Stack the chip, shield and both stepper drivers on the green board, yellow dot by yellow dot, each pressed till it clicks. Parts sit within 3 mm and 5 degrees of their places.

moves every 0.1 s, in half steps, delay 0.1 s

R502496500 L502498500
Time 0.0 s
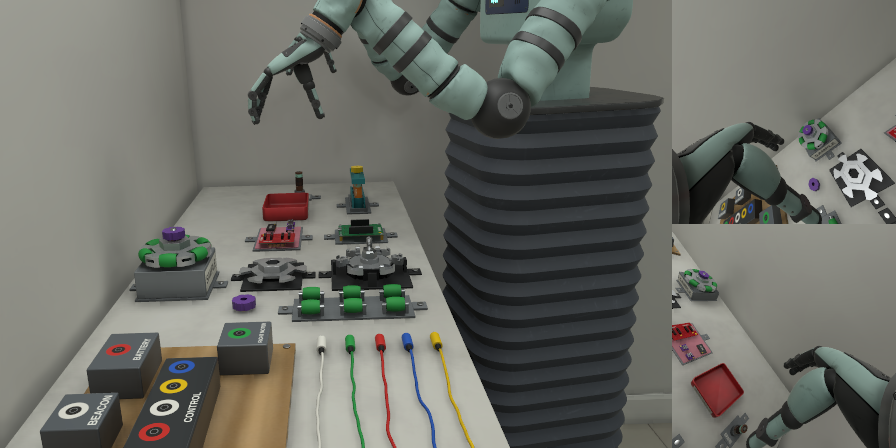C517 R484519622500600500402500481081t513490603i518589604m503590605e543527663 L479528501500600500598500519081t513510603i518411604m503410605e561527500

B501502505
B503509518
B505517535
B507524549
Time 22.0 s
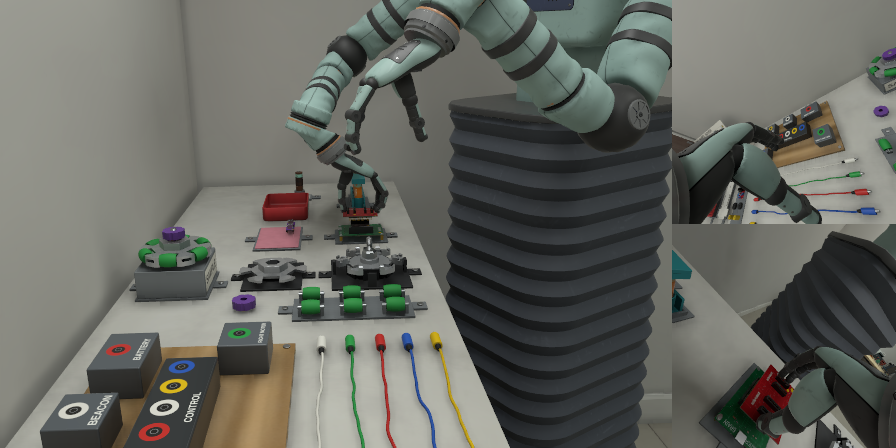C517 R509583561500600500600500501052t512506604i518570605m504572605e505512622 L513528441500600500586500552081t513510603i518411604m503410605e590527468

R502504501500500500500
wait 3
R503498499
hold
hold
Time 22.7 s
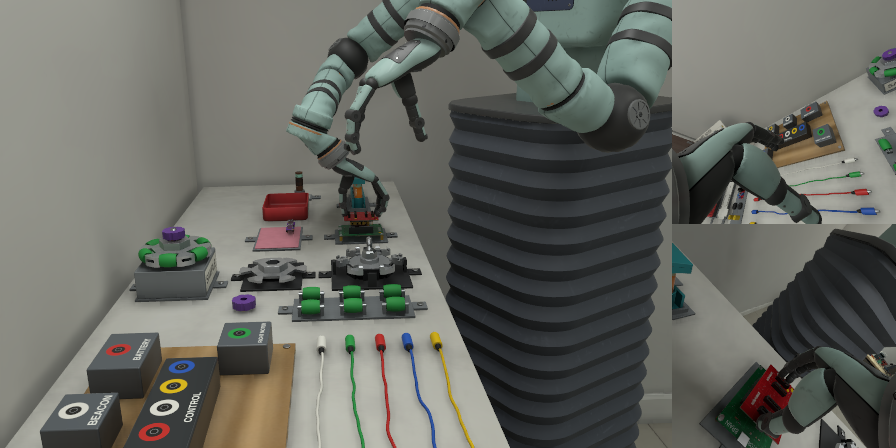C517 R509584561500600500600500501052t512506604i518570605m504572605e505513621 L513528441500600500586500552081t513510603i518411604m503410605e590527467

hold
R501498498
R501500498
R501502498
R503504499
R503504499
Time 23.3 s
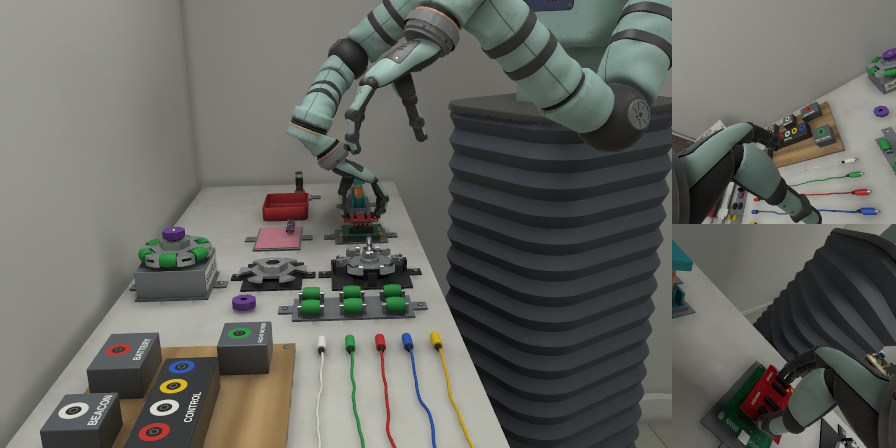C517 R509585561500600500600500501052t512506604i518570605m504572605e505513621 L513528441500600500586500552081t513510603i518411604m503410605e590527467

R502504501
R502504501
R502504501
hold
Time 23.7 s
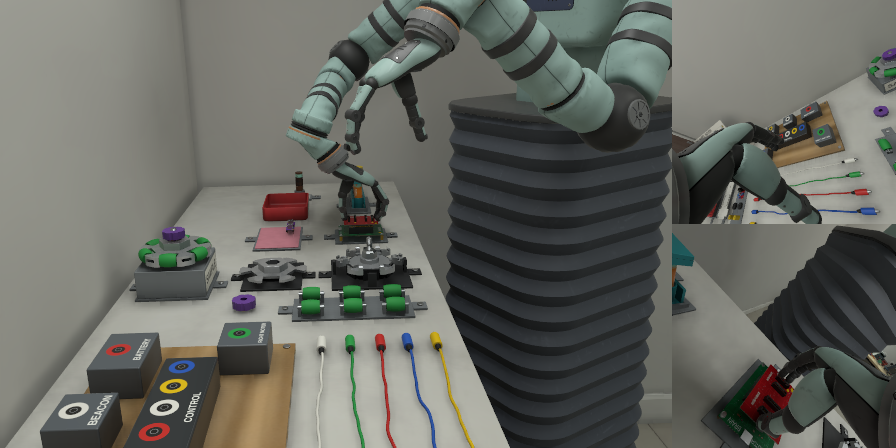C517 R509587561500600500600500501052t512506604i518570605m504572605e506514620 L513528441500600500586500552081t513510603i518411604m503410605e590527467

hold
R502504501
R502510501
R500514500
R500518500
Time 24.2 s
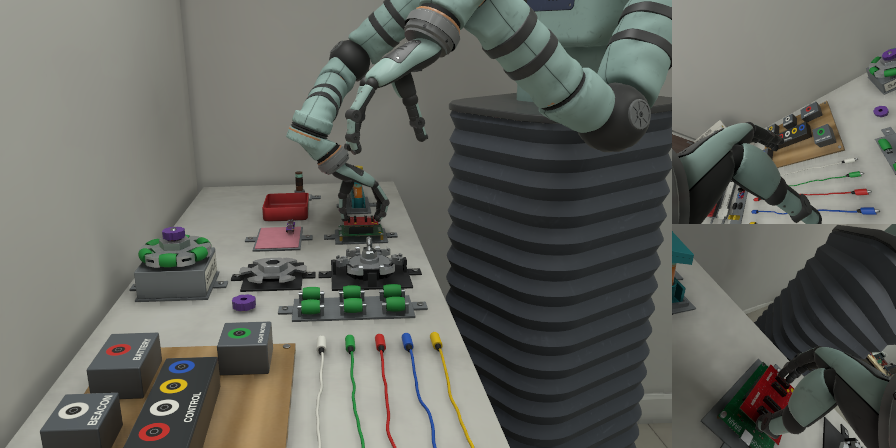C517 R509587561500600500600500501052t512506604i518569605m504572605e506514620 L514528441500600500586500551081t513510603i518411604m503410605e590527467

R500518500
R500520500
hold
hold
hold
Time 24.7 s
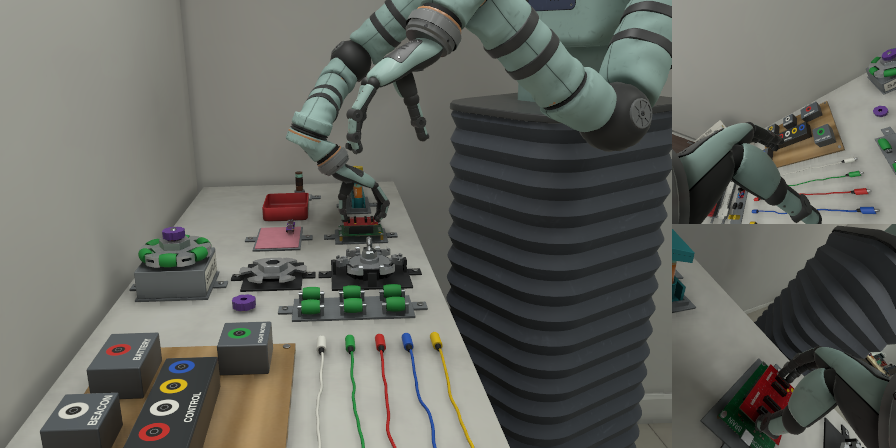C517 R509587561501600500600499502052t513505604i518569605m504571604e506515619 L514528441500600500586500552081t513510603i518411604m503410605e590527467

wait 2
R500512500
R500504500i499493500
R500500500t500511500i499496501m499498501
R502498501t500504500i499501500m499501501
R502496501t500498500i500504500m499502501
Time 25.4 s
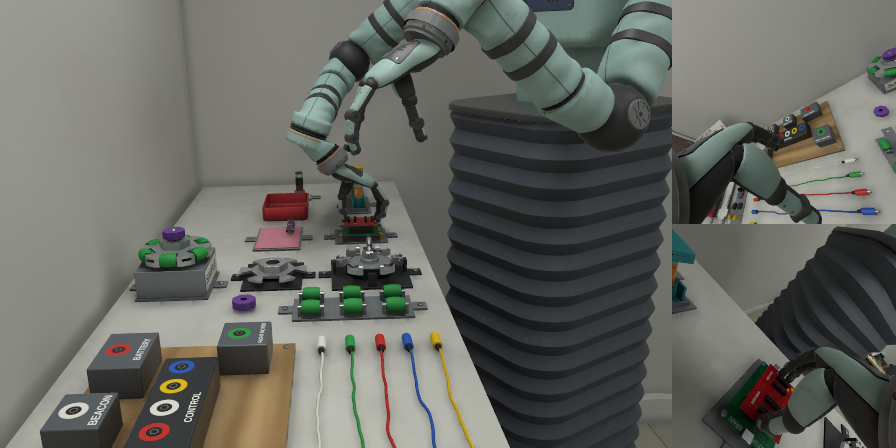C517 R509587561501600500600499502052t513507604i518570605m504573605e506514620 L513528440500600500586500552081t513510603i518411604m503410605e590527467

Rt500497500i500505500
Ri500505500m500502500
R504496502t500497500i500502500m500502500
R502490501
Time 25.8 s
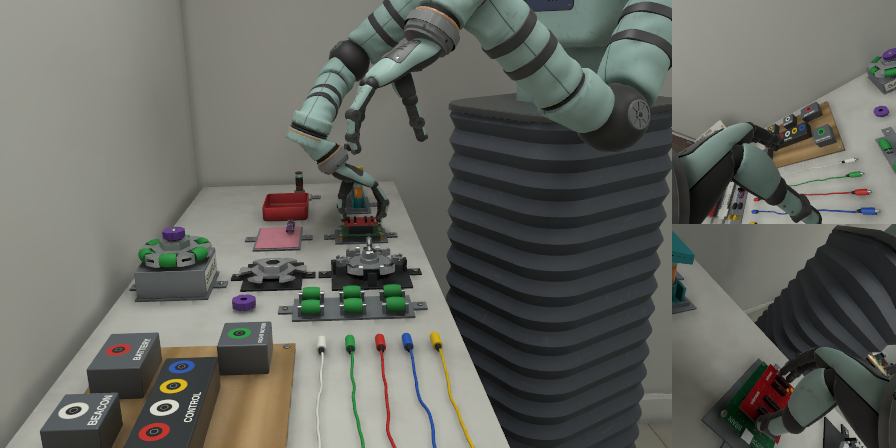C517 R509587561500600500600500501058t513504604i518575605m503575605e506514620 L513528440500600500586500552081t513510603i518411604m503410605e590527467

R500482500t500499500
R502474501
R503468499t500501500
R502468501
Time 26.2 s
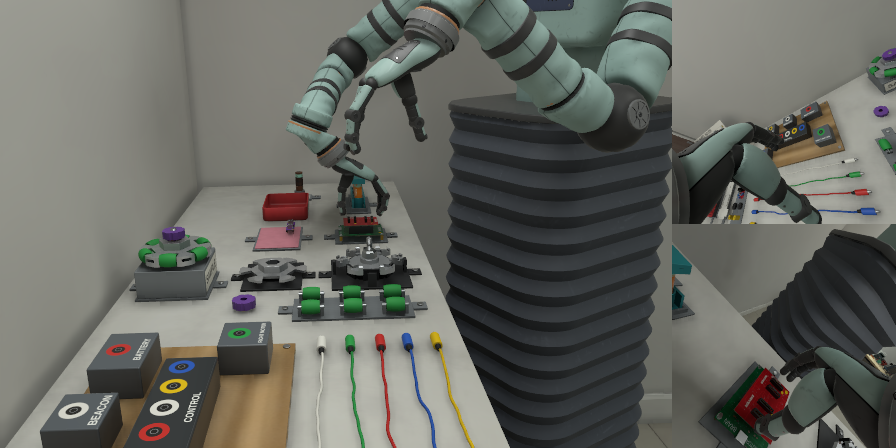C517 R509582561500600500600500501059t513503604i518575605m503575605e504512622 L513528441500600500586500552081t513510603i518411604m503410605e590527467

R502472501
hold
R502494501
hold
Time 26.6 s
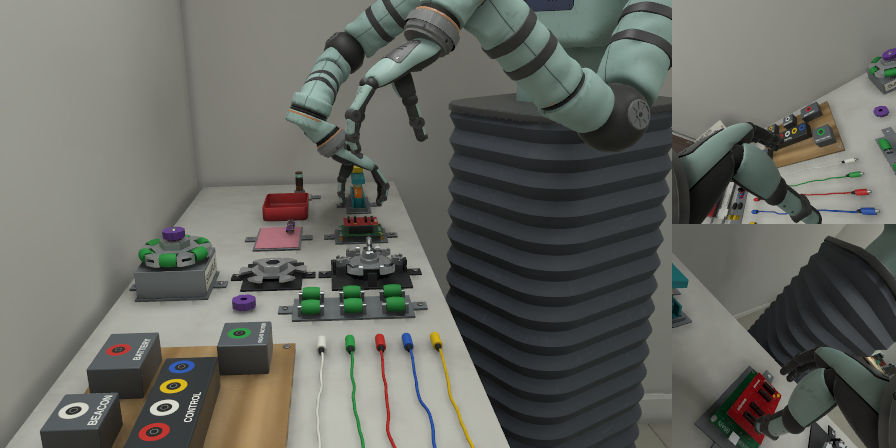C517 R509579561500600500600500501059t513504604i518575605m503575605e503510623 L513528441500600500586500552081t513510603i518411604m503410605e590527467

hold
hold
hold
R503498499
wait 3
Rm500499500
Rt500497500i499504500m500490498
Rt500491500i497509500m500474486
Rt500487499i496512499m501464467
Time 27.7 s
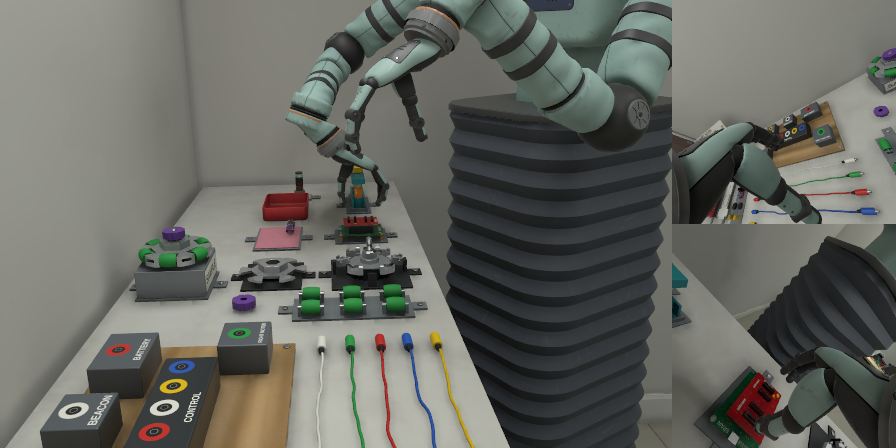C517 R509579561500600500600500501058t513501605i517579605m503563602e503510622 L513528441500600500586500552081t513510603i518411604m503410605e590527467

Rt500489499i496510499m502473462
Rt500493499
hold
Rm500500495
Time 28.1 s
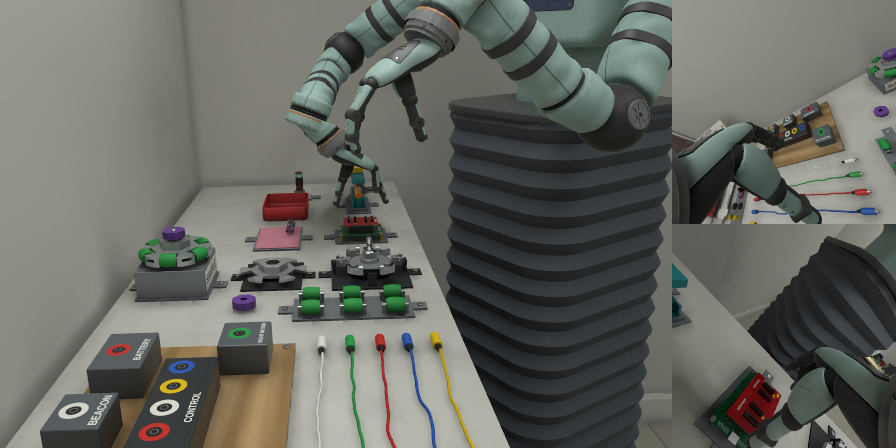C517 R509579561500600500600500501060t513490603i513588604m505537565e503510622 L513528441500600500586500552081t513510603i518411604m503410605e590527467

Rm500500498
hold
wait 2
R487488505t500510501i500494501
R468478512t500515501i500489501
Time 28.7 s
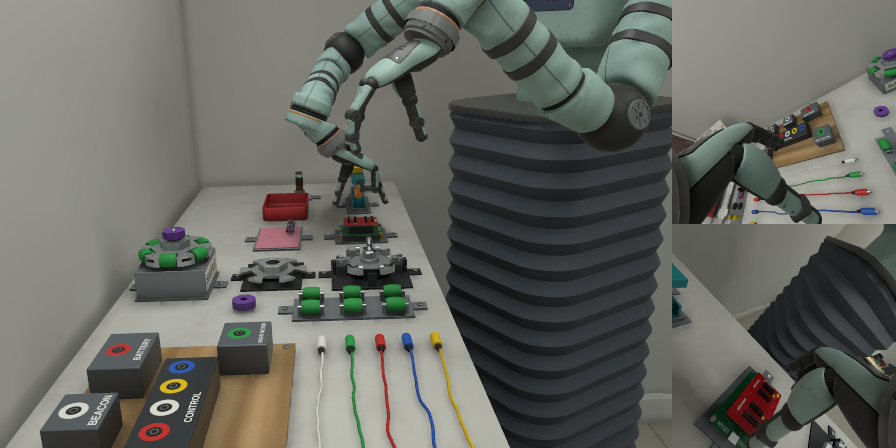C517 R507578561500600500600500501057t513491604i513586605m505537563e503509623 L513528441500600500586500552081t513510603i518411604m503410605e590527467

R438482523500498500500t500515501i500488501
R407490534t500512500i500492499
R394504537500498500500t500512500i500493499
R397514536t500513500i500491499
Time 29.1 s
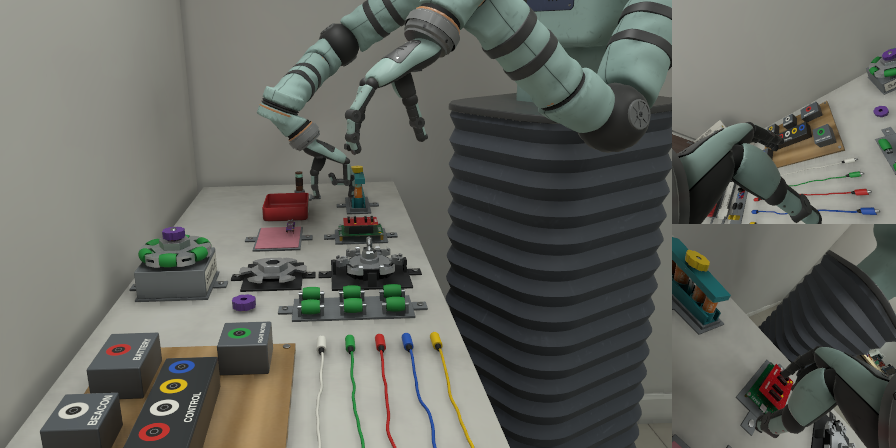C517 R489576568501600500600499503033t513509605i513572606m505537563e499505621 L513528441500600500586500552081t513510603i518411604m503410605e590527467

R415524530t500512500i500489500
R435530524501498503500t500509500i500488500
R461530516501498503500t500500499i500497500
R483524508t500505499i500493499m500500498
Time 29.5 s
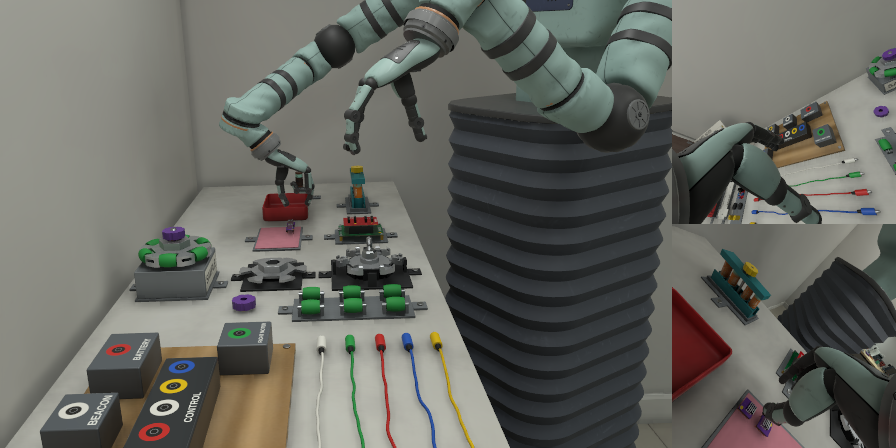C517 R474583573501600500600499503016t513520605i513560605m505537562e498507612 L513528441500600500586500552081t513510603i518411604m503410605e590527468

R494516504t500502500i500496500m500499500
R499508502t500502500i500496500m500499500
Rt500499500i499500500m500500501
R503498499t500501500i500498500
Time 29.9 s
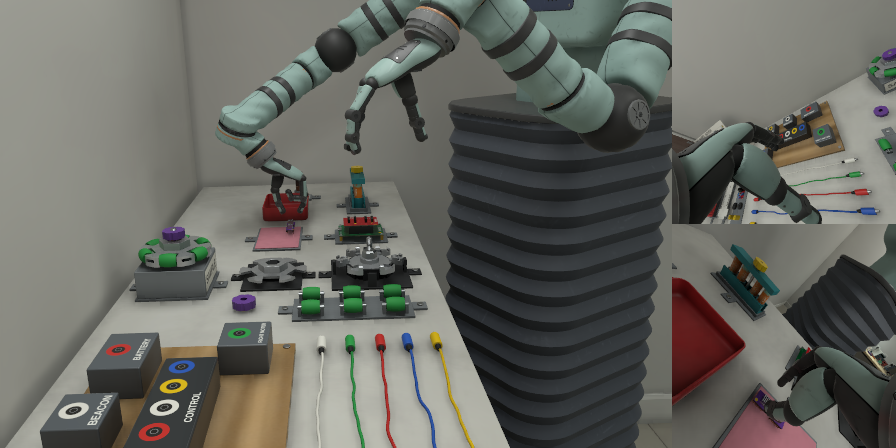C517 R473586574500600500600500504012t513521604i513557605m505536562e498508610 L513528441500600500586500552081t513510603i518411604m503410605e590527468

Rt500506499i500493499m500501499
Rt500501500i500499500m500501500
R503498499
R503504499m500500501
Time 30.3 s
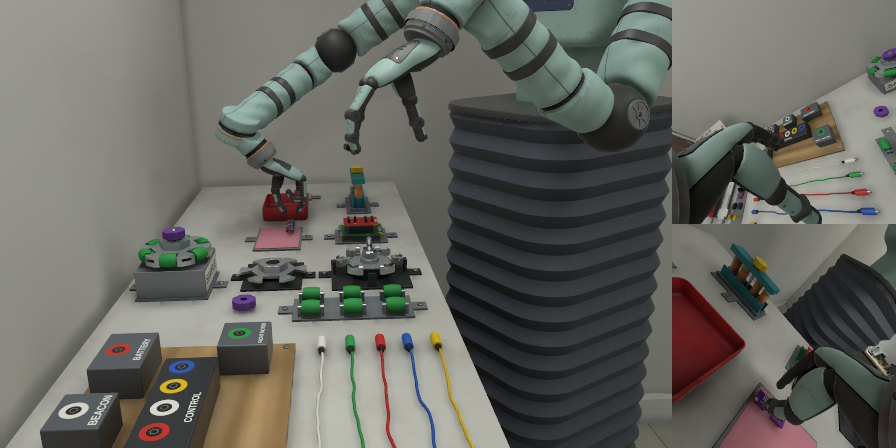C517 R473586573500600500600500504010t513523604i513555605m505537562e498508609 L513528441500600500586500552081t513510603i518411604m503410605e590527468

R500512500500502500500i500502500
R500518500
R501520498500502500500
R503514499
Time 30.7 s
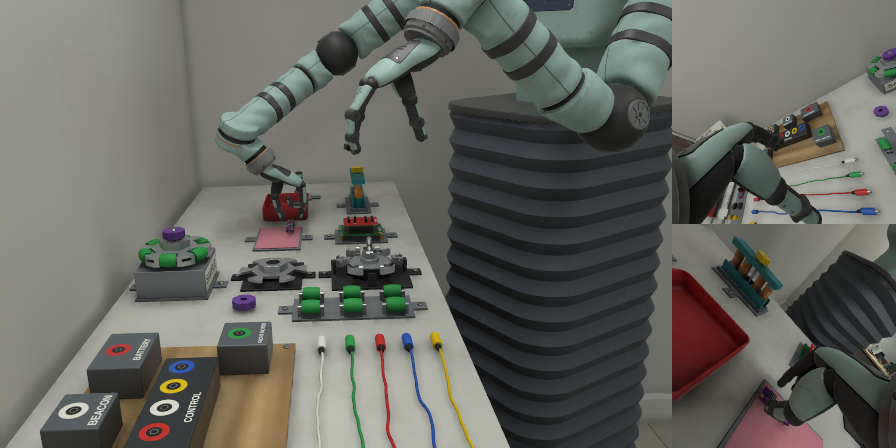C517 R472590573501600500600499502012t513522604i513556605m505537563e499510605 L513528441500600500586500552081t513510603i518411604m503410605e590527468

R504508502
hold
R502498501
Rt500502500i500498500
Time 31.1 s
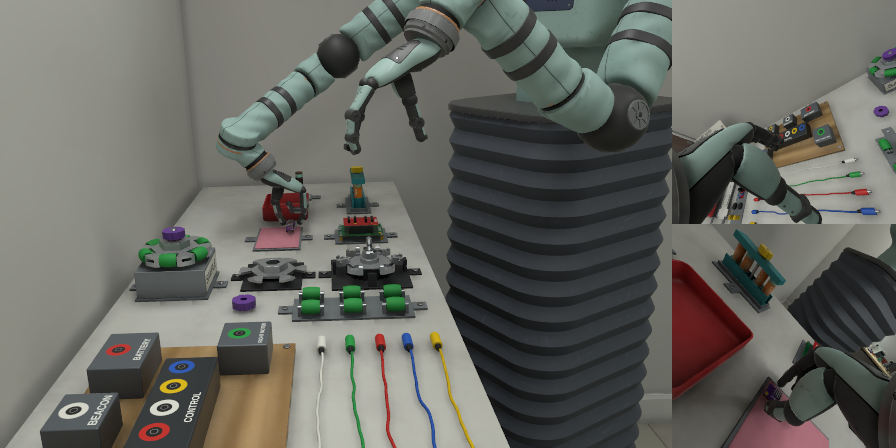C517 R472592573501600500600499502012t513522604i513557605m505537563e500511604 L513528441500600500586500552081t513510603i518411604m503410605e590527468

Rt500504500i500496500
hold
Rt500504500i500496500
Rt500503500i500496500
Rt500503500i500496500
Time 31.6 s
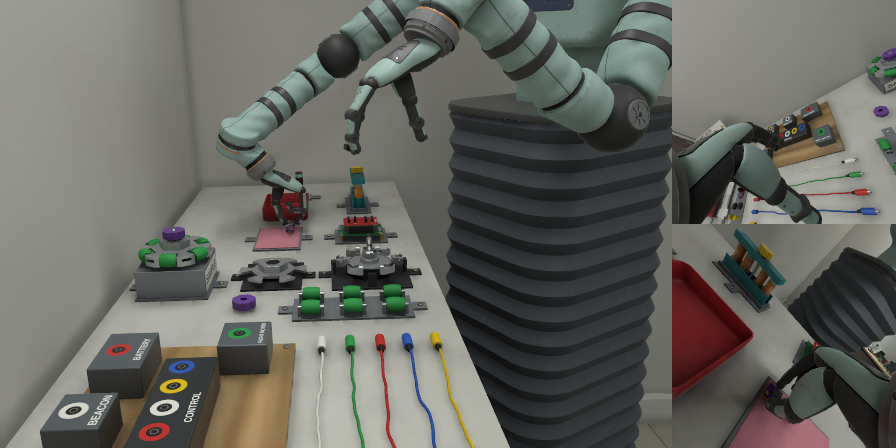C517 R472592573500600500600500502005t513527604i513552605m505537563e500511604 L513528441500600500586500552081t513510603i518411604m503410605e590527468

Rt500503500
Rt500502499i500497499
Rt500505498i501494498m500500497
hold
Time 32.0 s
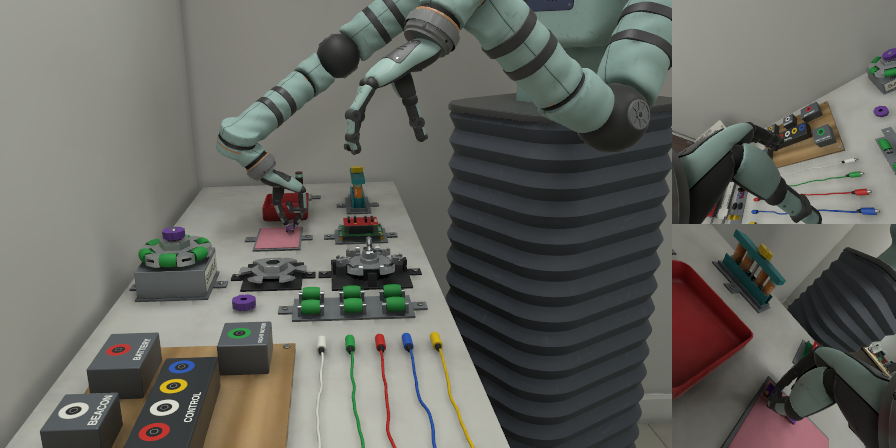C517 R472592573500600500600500502002t513528604i513549605m505537562e500510604 L513528441500600500586500552081t513510603i518411604m503410605e590527468

Rt500506498i501494498
R503492499t501507498i501494498m500500497
R503486499
R504478502m500500497
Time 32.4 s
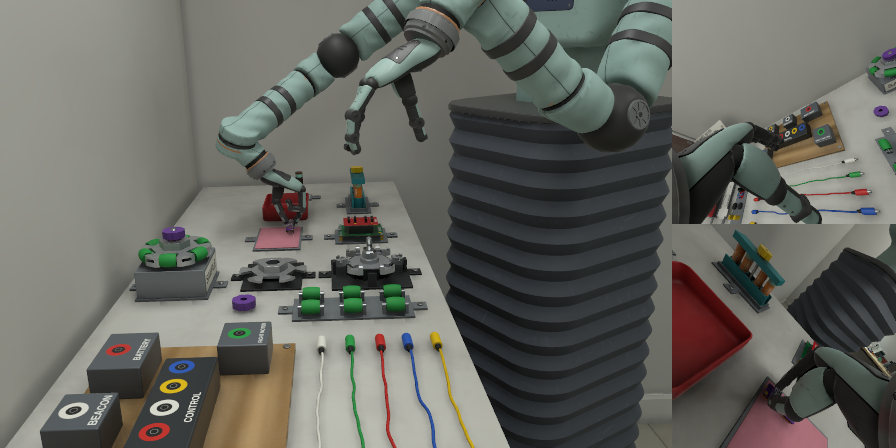C517 R472591573500600500600500502001t513529603i513548605m505537558e500510605 L513528441500600500586500552081t513510603i518411604m503410605e590527468

R504472502m500500497
R502470501
R503474499
R502484501m500500498
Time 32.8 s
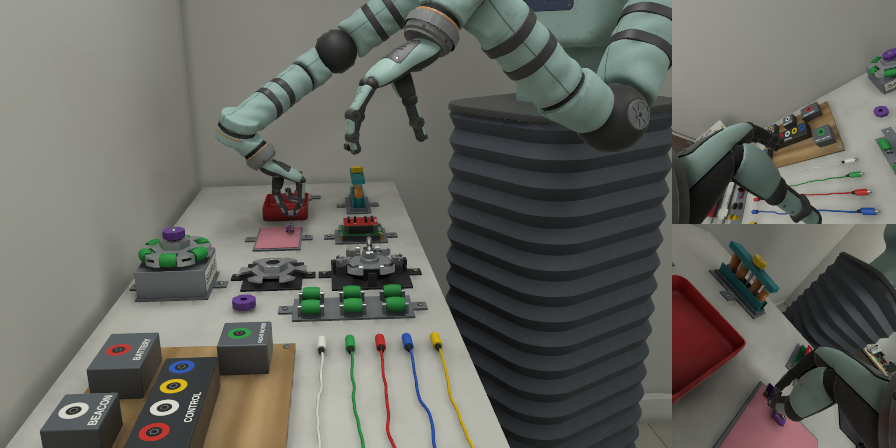C517 R472585573500600500600500502001t513529604i513548605m505537556e498508610 L513528441500600500586500552081t513510603i518411604m503410605e590527468

hold
R503496499
Rm500501498
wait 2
R507488499500510500500
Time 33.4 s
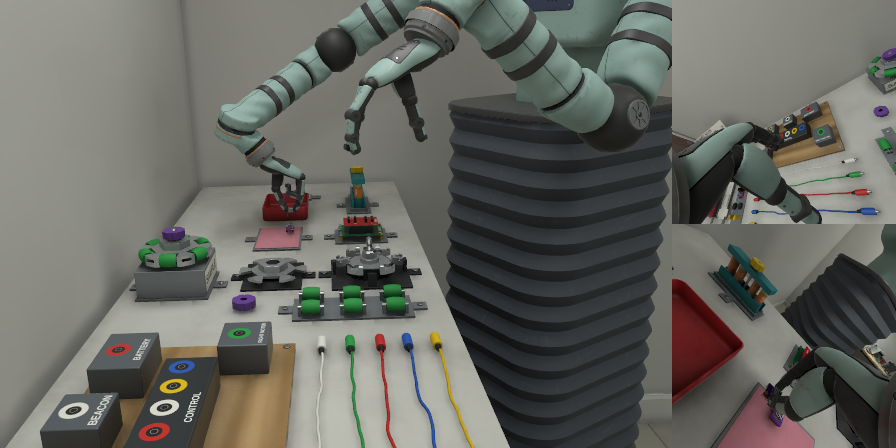C517 R472585573500600500600500502001t513529604i513548605m505538553e498508610 L513528441500600500586500552081t513510603i518411604m503410605e590527468

R512478497500524500500
R518476495499546502500
R522478494500564500500
R525480493500572500500
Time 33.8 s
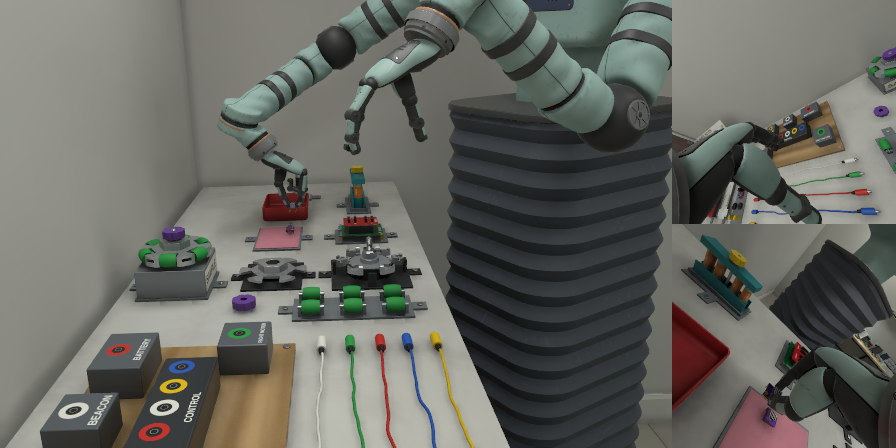C517 R475581572500600500597500477001t513529604i513548605m505538552e500506621 L513528440500600500586500551081t513510603i518411604m503410605e590527468

R526484491500574500500
R526488491498576499500
R526488491498576499500
R526488491498576499500
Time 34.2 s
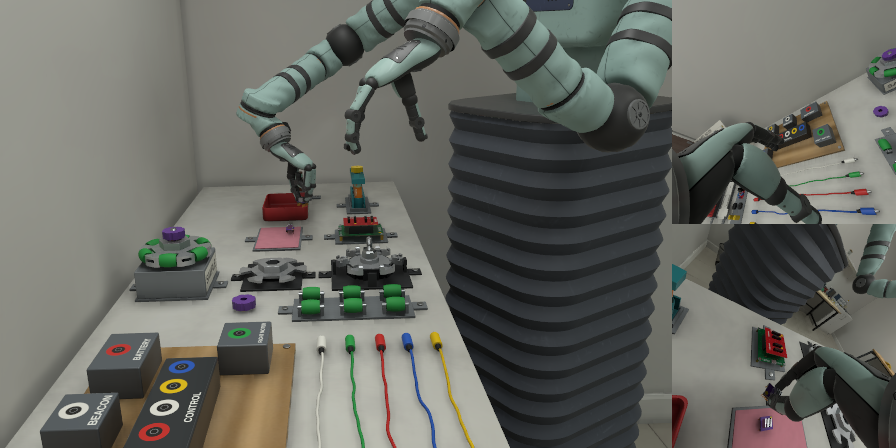C517 R480578570500600501570501428001t513529604i513548605m505538552e507505636 L513528441500600500586500551081t513510603i518411604m503410605e590527468

R524490491498576499500
R524492491499576502500
R526492491499576502500
R528492490500576500500
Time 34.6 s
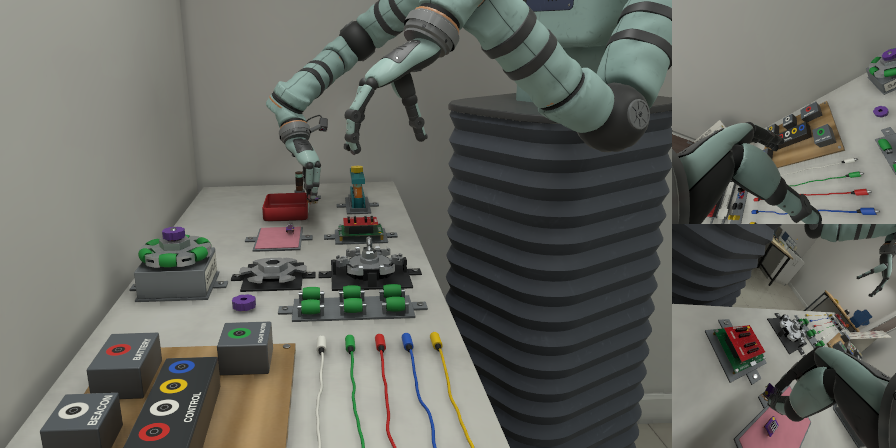C517 R485577568500600501519501402001t513529604i513548605m505538552e514503648 L513528441500600500586500551081t513510603i518411604m503410605e590527467

R529494489498574499500
R527494488497574501500
R526494490499574502500e586576509
R524494491499576502500
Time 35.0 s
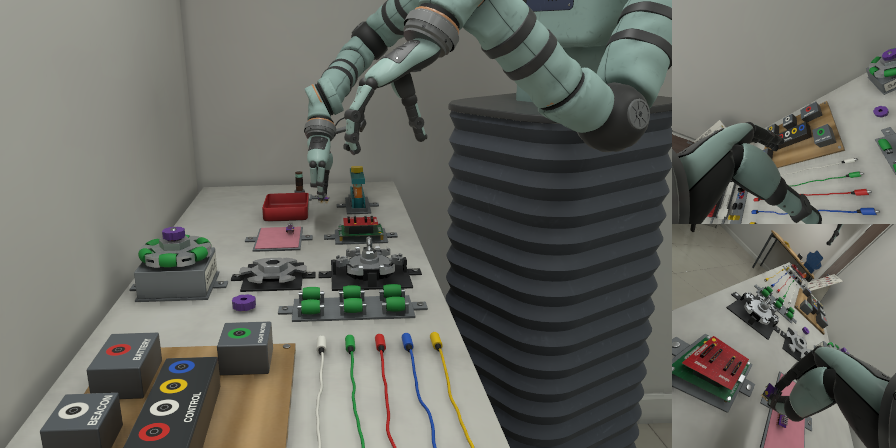C517 R491576566501600500464500407001t513529604i513548605m505538552e526511652 L513528441500600500586500551081t513510603i518411604m503410605e590527467

R524494491499578502500
R524496491502578501500
R525500493502576501500
R526500491502576501500
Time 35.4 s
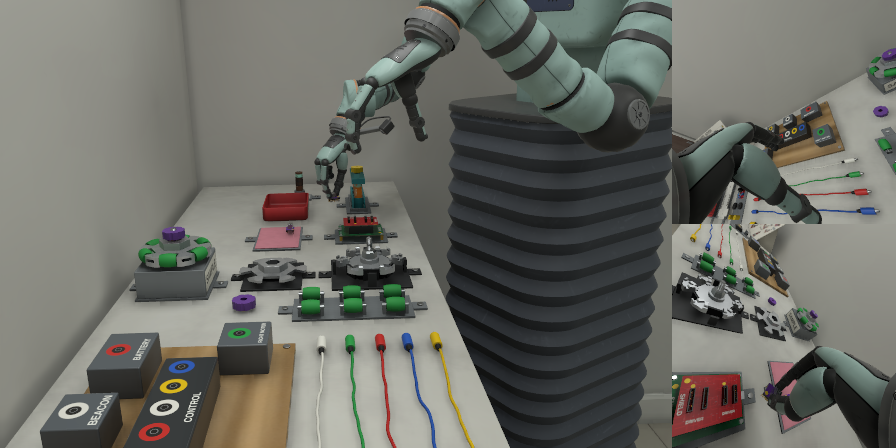C517 R496575564501600499419500441001t513529604i513548605m505538552e549530643 L513528441500600500586500552081t513510603i518411604m503410605e590527467

R528502490504574502500
R529506489504566502500
R528510490503554499500
R523518493503536499500
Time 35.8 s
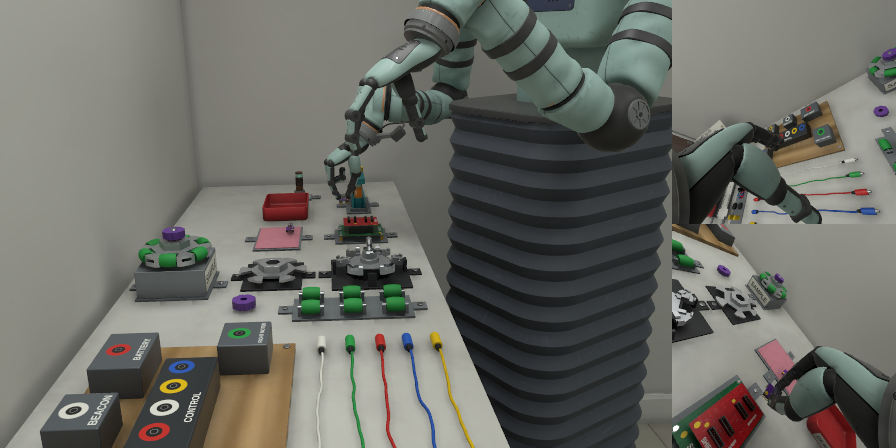C517 R501576562500600499401500490001t513529604i513548605m505538552e568540624 L513528440500600500586500552081t513510603i518411604m503410605e590527467

R518524495502518501500
R510522498
R504514500e494500504
R502506501
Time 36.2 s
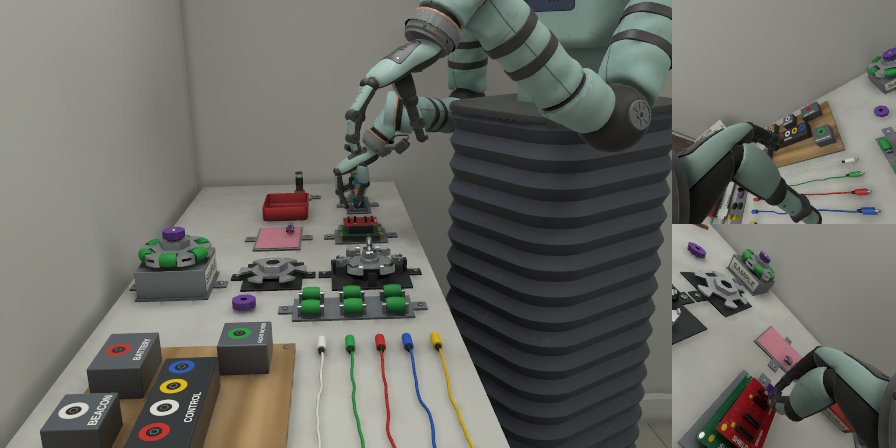C517 R504581561500600500400500502001t513529604i513548605m505538552e571541621 L513528440500600500586500552081t513510603i518411604m503410605e590527467

hold
hold
hold
hold
R501498503
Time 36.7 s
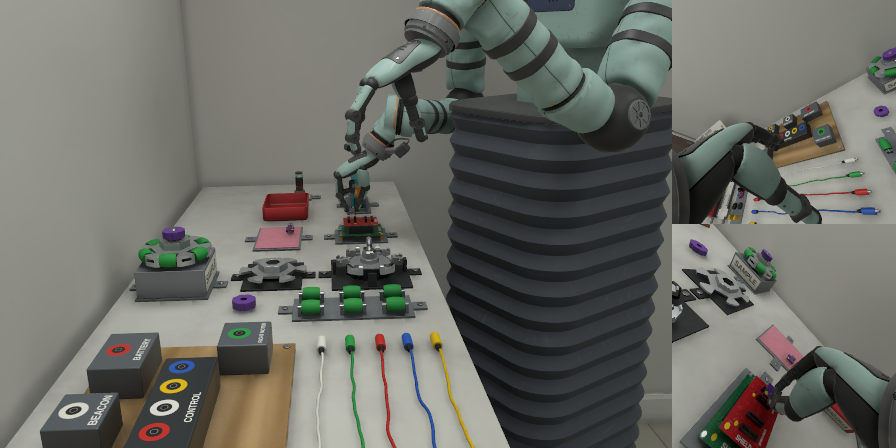C517 R504582561500600500400500502001t513529604i513548605m505538552e571541622 L513528440500600500586500552081t513510603i518411604m503410605e590527467

R500498504
R500500504
R501504503
R502506501500502500500
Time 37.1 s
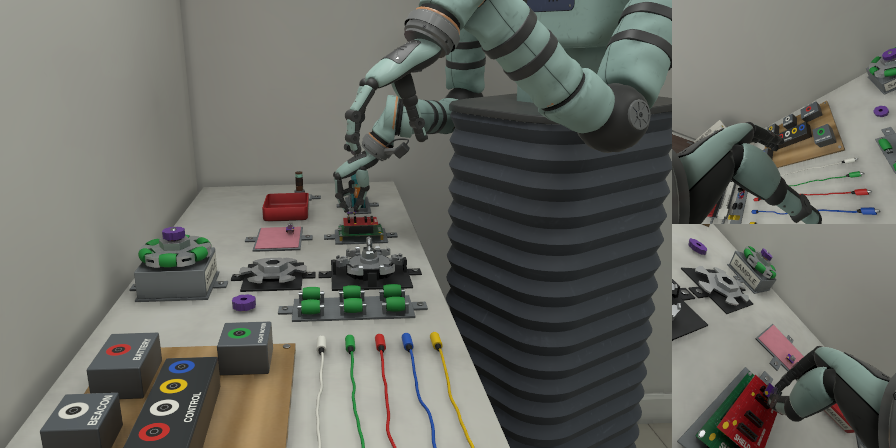C517 R504583561500600500400500502001t513529604i513548605m505538552e570540622 L513528440500600500586500552081t513510603i518411604m503410605e590527467

R502504501
R502504501
hold
R502500501
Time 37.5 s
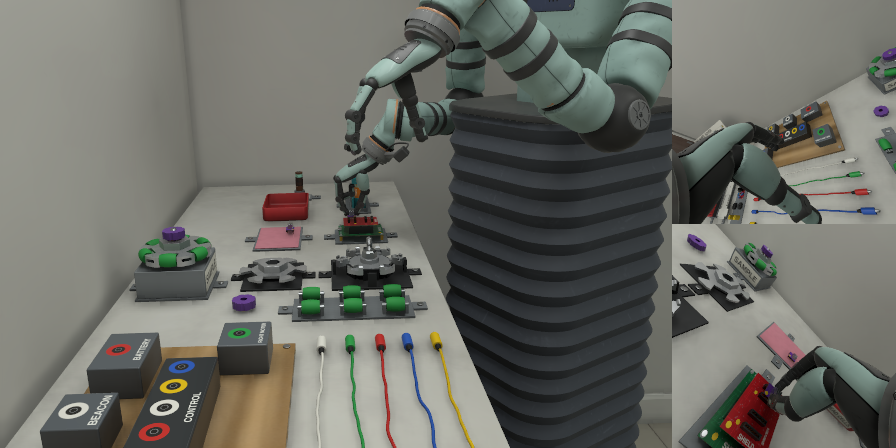C517 R504584561500600500400500503001t513529604i513548605m505538552e571540622 L513528440500600500586500552081t513510603i518411604m503410605e590527467

hold
R502498501
hold
R502500501
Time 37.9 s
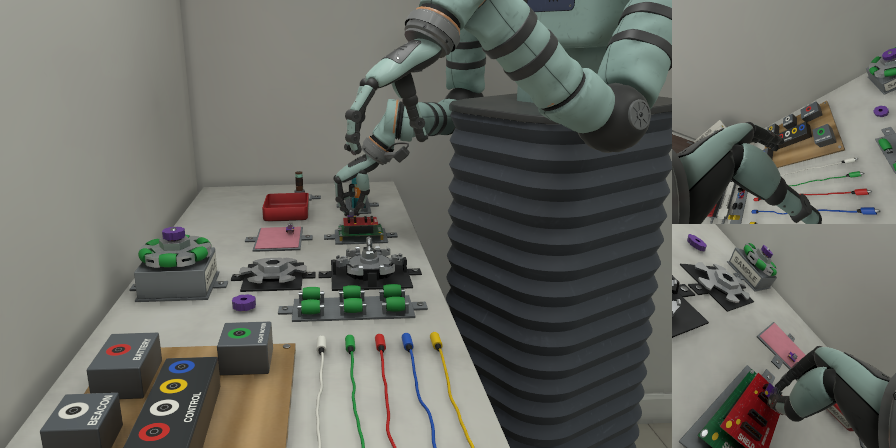C517 R504584561500600500400500503001t513529604i513548605m505538552e571540622 L513528440500600500586500552081t513510603i518411604m503410605e590527467

R502504501
R502508501
R502512501
R502516501
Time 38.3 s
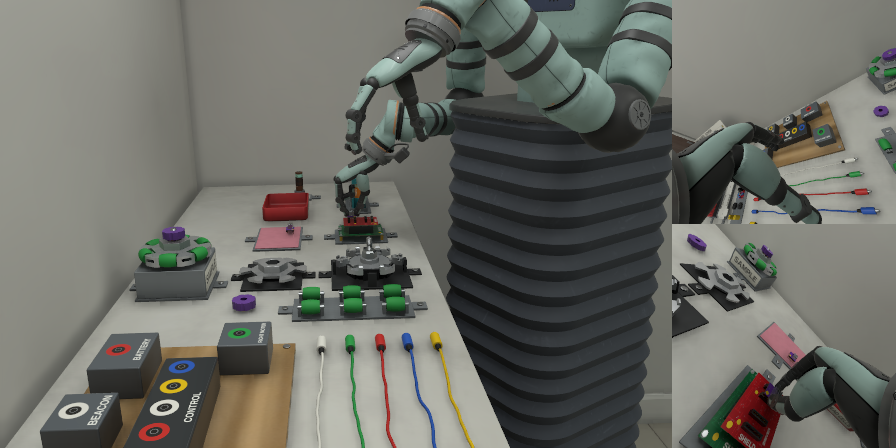C517 R504585561499600500400499503001t513529603i514548604m505538552e570540622 L514528441500600500586500551081t513510603i518411604m503410605e590527467

R502518501
R502520501
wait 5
R502512501
R502504501t501506499
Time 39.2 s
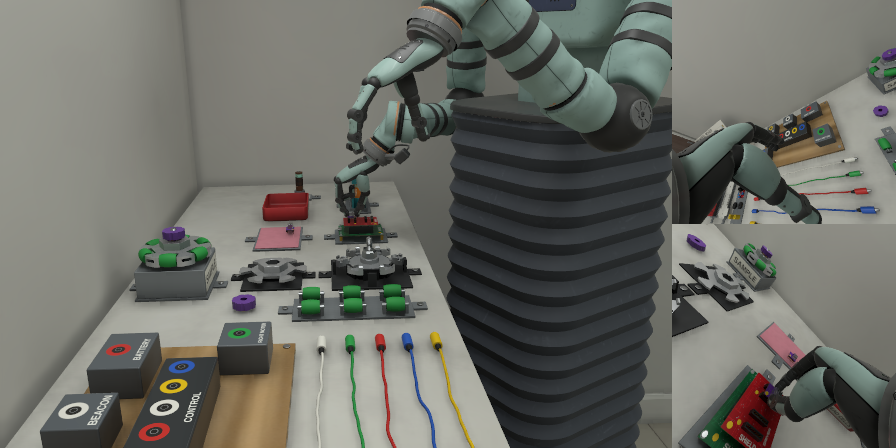C517 R504585561499600499400499503001t513529603i514547604m505538552e570541622 L514528441500600500586500552081t513510603i518411604m503410605e590527467

R502500501t500503500i500498500m500499502
R502498501t500498501i500503501m500500504
R502498501t500495501i499507501m500499508
R502498501i499507501m500499505
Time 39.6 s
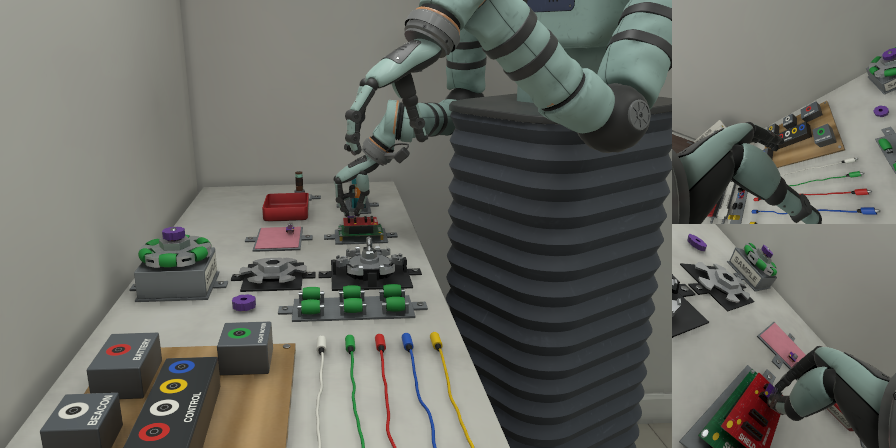C517 R504584561500600500400500503002t513528604i513549605m506538555e571541622 L513528440500600500586500552081t513510603i518411604m503410605e590527467

R502496501t500495500i499506500m500500503
R502494501t500497500i500502500m500500502
R501490503t500499500
R499482502t500498500i500502500m500500502
